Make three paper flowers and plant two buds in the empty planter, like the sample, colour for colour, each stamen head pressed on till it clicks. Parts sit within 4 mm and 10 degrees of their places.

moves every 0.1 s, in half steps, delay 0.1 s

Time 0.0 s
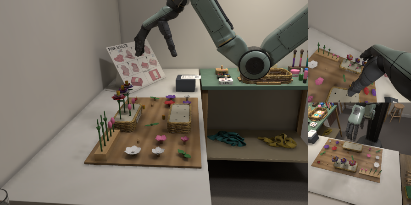C520 R499540496500600500407500537115t519487648i527625649m505626650r484626645e582549476

hold
R500494500
R500480500e500482500
R500466500e502466500
R502462500e504460499
R502470500e502470500
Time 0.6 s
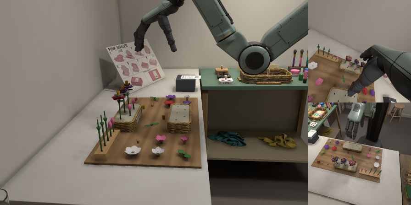C520 R499533496500600500407500537115t519487648i527625649m505626650r484626645e582543476

R500484500e500484500
hold
hold
hold
hold
hold
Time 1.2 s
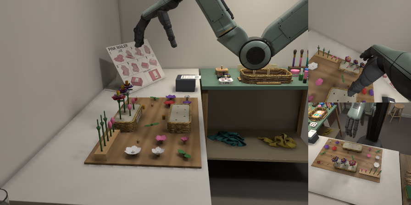C520 R499531496500600500407500537115t519487648i527625649m505626650r484626645e582541476

Ri501500500r500494501
Ri502500500m501500500r500468498
Ri503500500m502500500r501430472
Rm503500500r503431442
Rr506460441
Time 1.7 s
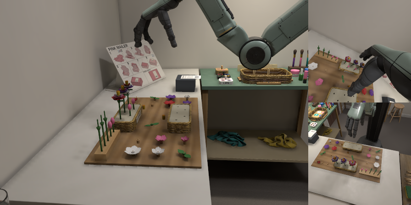C520 R499531496500600500407500537115t519487648i530625649m507626650r484558619e582541476

Rr504489464
Rr499498489
Rr499500494
Rt500503501i500495501m500497500r499501496
Rt500506501i500491501m500494500
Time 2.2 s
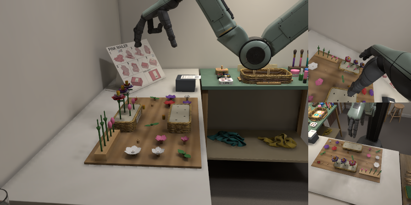C520 R499531496500600500407500537115t519487648i530624649m508625650r486548580e582541476

Rt500509501i500489500m500491500
Rt500510501i500489500m500490500
Rt500510500i500490500m500489500
Rt500511500i500490500m500489500
Rt500510500i500489500m500489500
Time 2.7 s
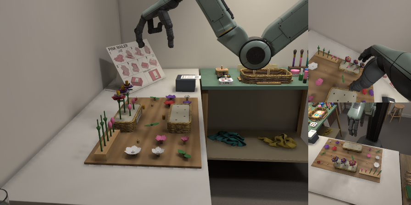C520 R499531496500600500407500537086t520503649i530606650m508610650r486549580e582541476

Rt500510500i500489500m500489500
Rt500510500i501489500m500489500
Rt500509500i500489500m500489500
Rt500509500i500489500m500488500
Rt500509500i500489500m500488500
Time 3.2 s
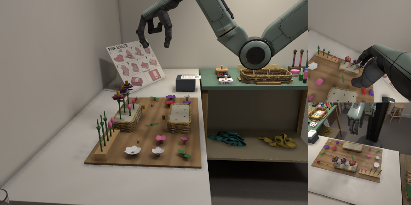C520 R499531496500600500407500537054t520517649i530589650m508592650r486549580e582541476

Rt500509500i500489500m500489500
Rt500510500i500494500m500489500
Rt500511500i500496500m500495500
Rt500501500m500499500
Rt500504499i500496499m500497499r500500499
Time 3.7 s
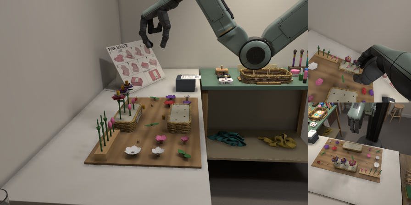C520 R499531496500600500407500537029t520530649i531579650m508580650r486549580e582541476

Ri500499500m500498500r500499500
Rt500502500m500499500
Rt500505500i500499500m500499500r500500499
Rt500501500i500501500m501500500r500501500
Rt500501500i500500499m500499500
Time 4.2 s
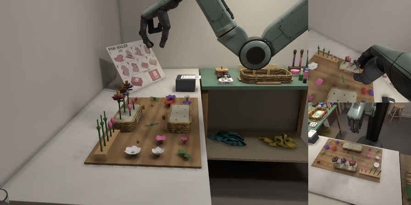C520 R499531496500600500407500537024t520534649i531577650m509578650r486549579e582541476

Rt500501500i500501500m500501500r500500501
Rm499500500
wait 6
R498500498
R489500496500498500500
R478504494500494500500
R467518491500492500500
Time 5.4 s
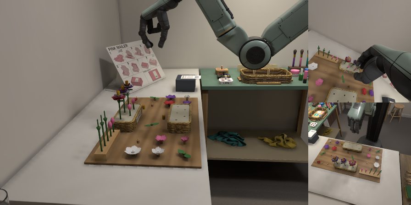C520 R498531496500600500407500535024t520535649i531578650m508578650r486548580e581540476

R463530490500492500500
R461536490500490500500
R463536490500490502500
R465538489500492502500
R465538491500492502500
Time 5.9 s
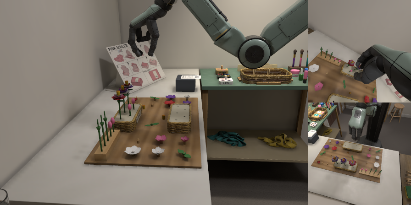C520 R488540493501600500404501527023t520535649i531578650m508578650r486548580e580539474

R465540491500490502500
R465540491498490502500
R467542491498490502500
R469542490500490502500
R471542490500490502500
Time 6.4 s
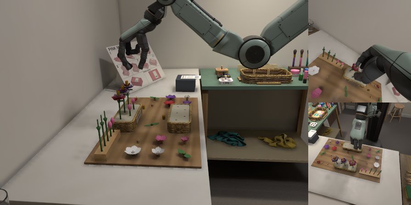C520 R478552490501600500402501518023t520535649i531578650m508578650r486548580e580539474

R474542491500492502500
R480538494500492502500
R487530497500494500500
hold
R498502500
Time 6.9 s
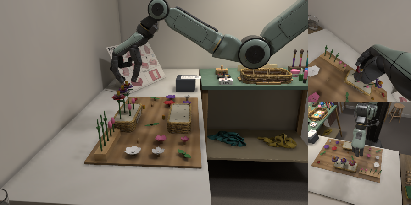C520 R472561489501600500401501511023t520535649i531578650m508578650r486548580e579539473

hold
hold
hold
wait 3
R499500496 B500500498
R499500494 B500500496
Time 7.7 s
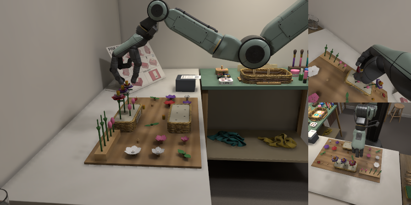C520 R472561489500600500401500511023t520535649i531578650m508578650r486548580e580539473

R500500492500498500500 B500500494
R500498490 B500500492
R497500486500498500500 B500500490
R495500481500496500500 B500500488
R496500474500496500500 B500500486
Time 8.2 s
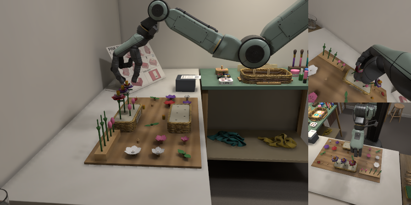C520 R473562492500600500401500512023t520535649i531578650m508578650r486548580e580539475

R494500468500496500500 B500500485
R492500463500494500500 B500500483
R491498459500494500500 B500500482
R492498457500494500500 B500500480
R492500452498494501500 B500500480
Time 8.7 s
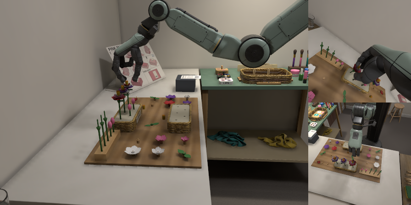C520 R474561494500600500401500514023t520535649i531578650m508578650r486548580e580539477

R490500449498492501500 B500500479
R488500445500492500500 B500500478
R488500443500492500500 B500500477
R488500440500492500500 B500500476
R487500441500492500500 B500500476
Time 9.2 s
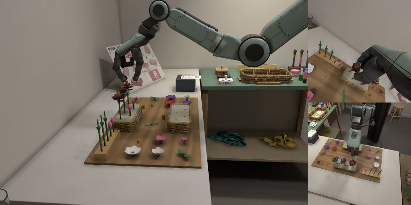C520 R474562496500600500401500515023t520535649i531578650m508578650r486548580e581538478

R487500438500490500500 B500500477
R487500436500490500500 B500500477
R486500436498490501500 B500500477
R487500437498492501500 B500500478
R489500438500492500500 B500500479
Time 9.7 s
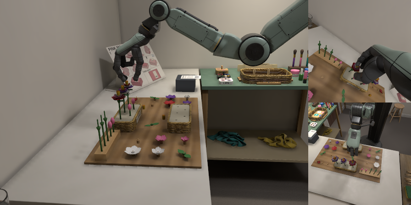C520 R474561496500600500401500515023t520535649i531578650m508578650r486548580e582538479

R489500440500490500500 B500500479
R487498443500490500500 B500500480
R487500445500492500500 B500500481
R489500446500494500500 B500500483
R490500450498494501500 B500500485
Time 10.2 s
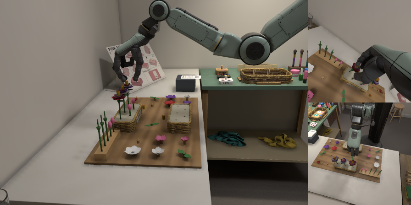C520 R474562495501600500401501515023t520535649i531578650m508578650r486548580e582537479

R490498454498492501500 B500500487
R492500458500492500500 B500500488
R492500462 B500500490
R493500468500496500500 B500500492
R495498472500496500500 B500500494
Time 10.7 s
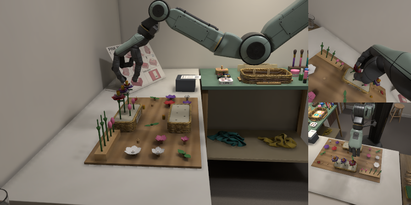C520 R473561493500600500401500513023t520535649i531578650m508578650r486548580e582537479

R497500478500496500500 B500500496
R497500482
R497500482500498500500
R500500483 B502500500
R505500487500498500500 B504500500
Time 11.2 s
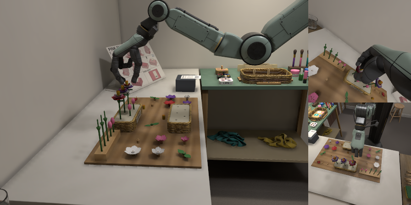C520 R473561489500600500401500512023t520535649i531578650m508578650r486548580e581537477

R508500490 B506500500
R508500490 B507500500
R511500488 B509500500
R514500485 B510500500
R516500484 B511500500
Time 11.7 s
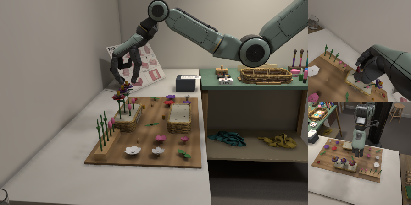C520 R472561488500600500401500511023t520535649i531578650m508578650r486548580e580540478

R519500482 B512500500
R522500482 B514500500
R521500481 B515500500
R521502481 B515500500
R521502478 B515500500
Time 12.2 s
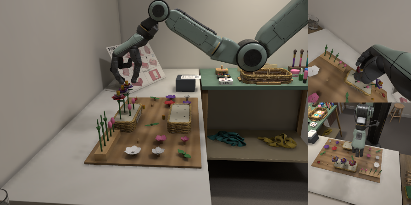C520 R473562489500600500401500511023t520535649i531578650m508578650r486548580e579544481

R523498477 B516500500
R524500478 B516500500
R522500479 B516500500
R521500478 B516500500
R521500478 B516500501
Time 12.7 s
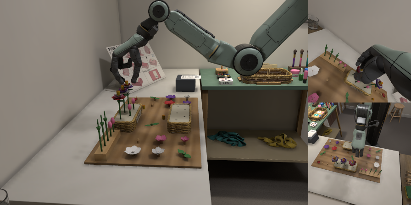C520 R473561488500600500401500511023t520535649i531578650m508578650r486548580e577548484

R521500481 B515500501
R521500481 B514500500
R519500482 B512500500
R517498483 B511500500
R514500485 B510500500
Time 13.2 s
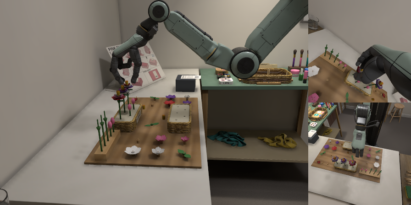C520 R473561488500600500401500511023t520535649i531578650m508578650r486548580e575551487

R514500488 B509500500
R510500490 B508500500
R507500493 B506500500
R505500494 B504500500
hold
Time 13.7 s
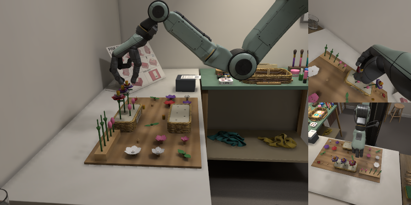C520 R472562489500600500401500511023t520535649i531578650m508578650r486548580e574552488

R503498498
hold
hold
hold
R487510495500494500500
R472524488500488500500
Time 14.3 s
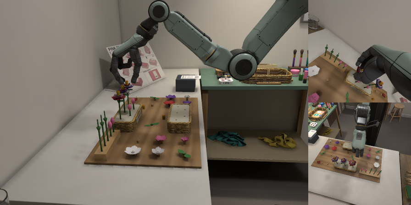C520 R472562488500600500401500510023t520535649i531578650m508578650r486548580e574552488

R460550484500482500500
R453572482498476501500
R455584481498472501500
R459584483500474503500
R469570487500480503500
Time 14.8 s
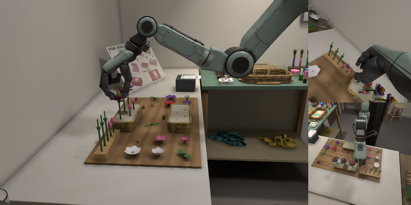C520 R461579483501600500401501489023t520535649i531578650m508578650r486548580e570550489

R483550493500486503500
R493526497500492503500
hold
hold
hold
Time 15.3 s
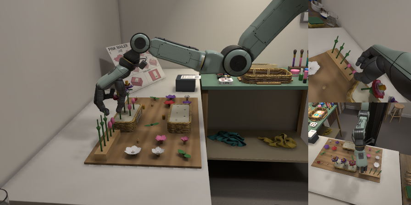C520 R457588482500600500402500480023t520535649i531578650m508578650r486548580e570549489

hold
hold
hold
R498520501
R496542501
R497544502
